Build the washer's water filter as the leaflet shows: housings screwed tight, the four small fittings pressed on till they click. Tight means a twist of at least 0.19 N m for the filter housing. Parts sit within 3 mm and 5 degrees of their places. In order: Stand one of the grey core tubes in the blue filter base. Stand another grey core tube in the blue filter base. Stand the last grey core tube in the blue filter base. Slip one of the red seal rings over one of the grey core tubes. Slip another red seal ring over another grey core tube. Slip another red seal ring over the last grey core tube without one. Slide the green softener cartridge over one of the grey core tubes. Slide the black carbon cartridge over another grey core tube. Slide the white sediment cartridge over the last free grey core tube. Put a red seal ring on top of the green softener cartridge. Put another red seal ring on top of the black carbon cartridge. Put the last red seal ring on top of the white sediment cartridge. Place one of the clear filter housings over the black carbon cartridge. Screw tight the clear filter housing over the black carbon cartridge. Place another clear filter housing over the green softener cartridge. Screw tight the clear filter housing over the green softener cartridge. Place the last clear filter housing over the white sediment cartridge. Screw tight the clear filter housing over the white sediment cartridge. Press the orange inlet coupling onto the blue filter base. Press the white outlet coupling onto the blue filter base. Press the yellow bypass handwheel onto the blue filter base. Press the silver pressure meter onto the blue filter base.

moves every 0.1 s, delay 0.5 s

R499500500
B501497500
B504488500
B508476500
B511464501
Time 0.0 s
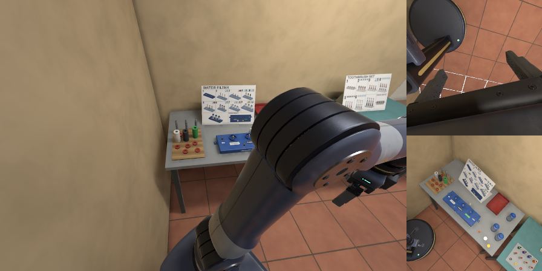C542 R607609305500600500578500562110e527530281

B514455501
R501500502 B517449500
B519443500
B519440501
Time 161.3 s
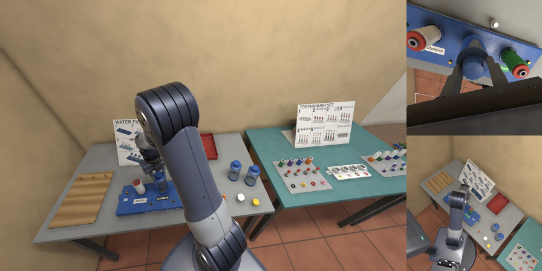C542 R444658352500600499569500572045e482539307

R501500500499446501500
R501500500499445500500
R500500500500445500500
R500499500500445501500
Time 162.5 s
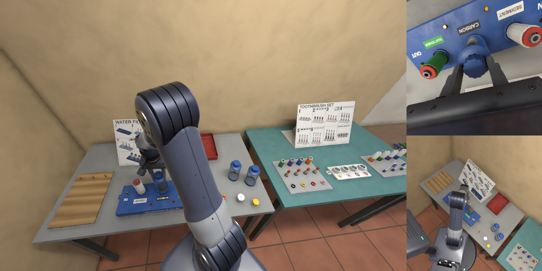C542 R444658352500600500401500486045e482539307

hold
hold
hold
R502499500500504500500
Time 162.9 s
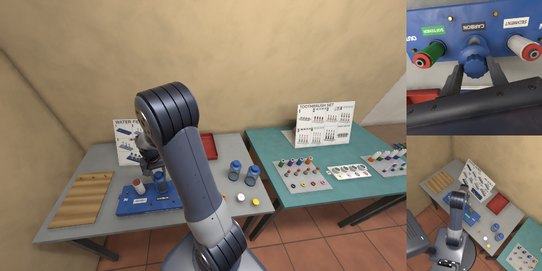C542 R444658352501600500405501468045e482539307

R502499500500524500500
R502500500500545500500
R502500500500553500500
R502500500500555499500
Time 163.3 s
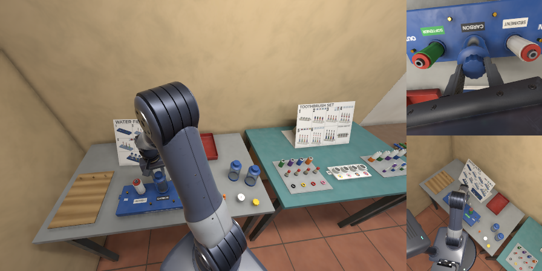C542 R444658352500600500405500468037e482539307

R502500500500556499500
R502500501500555499500
R502500501500555499500
R502500501500555499500
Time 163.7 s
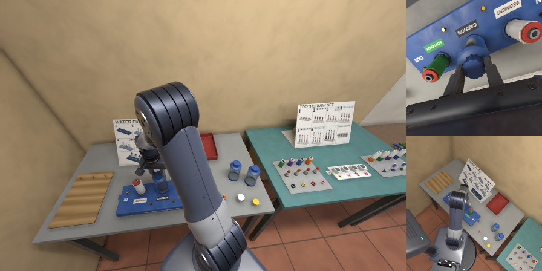C542 R444658352500600500401500512036e482539307

R502500501500555498500
R501500501500554498500
R501500501500555499500
R501500501500555499500
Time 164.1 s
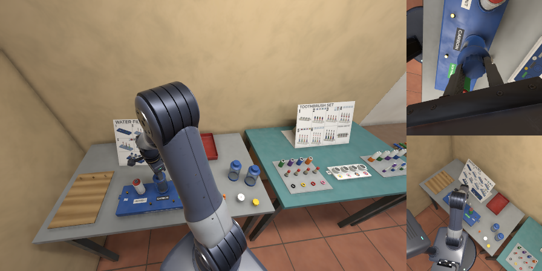C542 R444659352499600500443500582036e482539307

R501500501500555499500
R502500502500555499500
R502500502500555499500
R502500502500555499500
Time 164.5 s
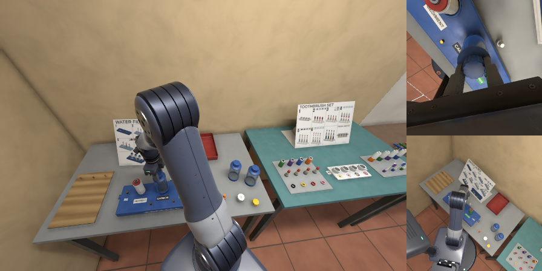C542 R444659352500600500523500597036e482539307

R502500502501555498500
R502500502501555498500
R502500502500555498500
R502500502500555498500
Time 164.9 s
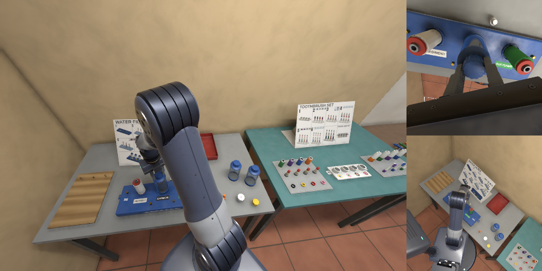C542 R444659351500600499587501548036e482539308

R503500502500554498500
R503500502500554498500
R503500502500555498500
R503500502499555498500
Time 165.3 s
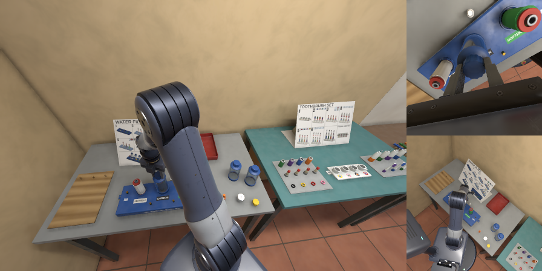C542 R443659351499600500594501467036e482539308

R503500501499555498500
R503500501499552498500
R503500501499541498500
R503500501499527499514
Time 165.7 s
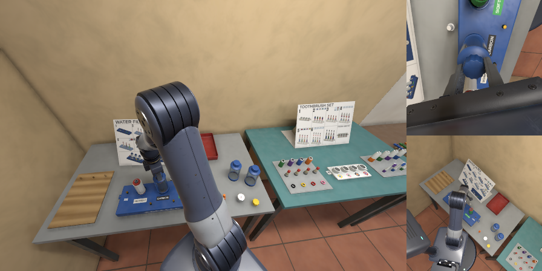C542 R443659352499600500539501408036e482538307

R503499501499514499509
hold
hold
hold
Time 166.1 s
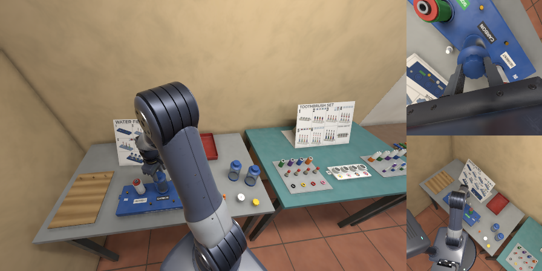C542 R443659352500600500462500408036e482539307

hold
hold
hold
R500500499
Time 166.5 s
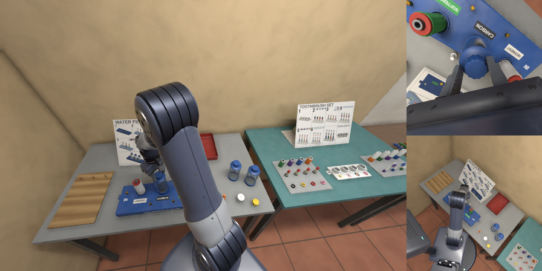C542 R444659352501600499446500416045e481539308

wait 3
R501499500500477501500
R501499500500453501500
R501500499500446500500
R501500499500445500500
R501500500499445501500
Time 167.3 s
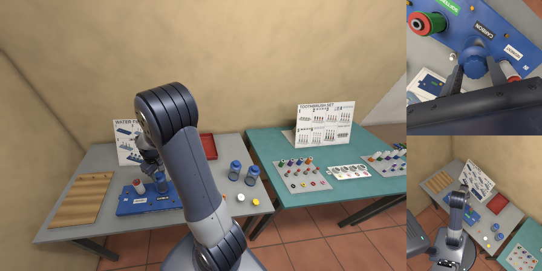C542 R444659352501600499446500416045e481539308

R501499500499445501500
R501499500500445500500
R501499500500445500500
R501500500499445501500
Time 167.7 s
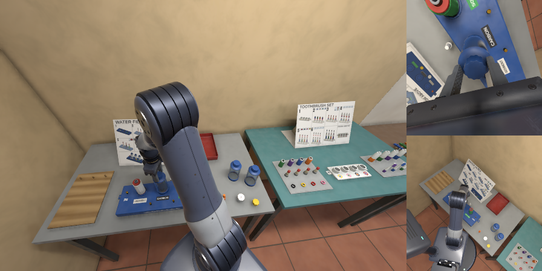C542 R444659352501600500498500400045e481539307

R501500500499446501500
R500500499500445500500
R500499499500445500500
R501499500499445501500
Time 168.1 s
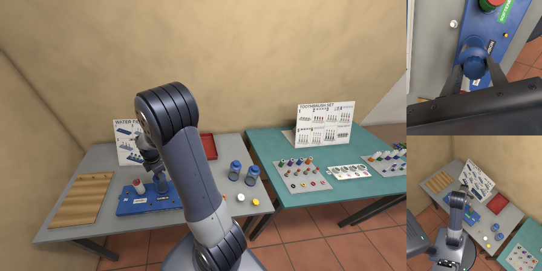C542 R444659352501600500573499432045e481539307

R501500500499446501500
R501500500500446500500
R501499500500445500500
R501499500500445501500
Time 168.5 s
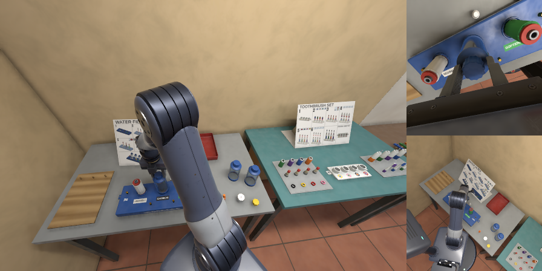C542 R444659352501600500600499508045e481539307

R501500500500445501500
R501500499500445500500
R500500499499445500500
R500499500499445500500
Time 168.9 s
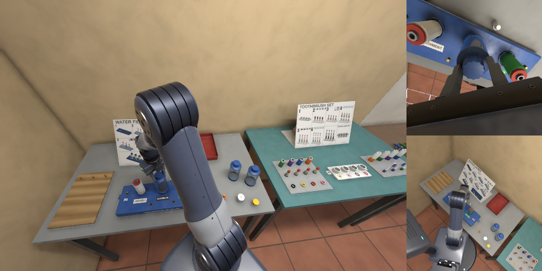C542 R444659352501600500561500579045e481539308

R501499501500445501500
R501499500500445501500
R501500499500445500500
R501500500500446500500
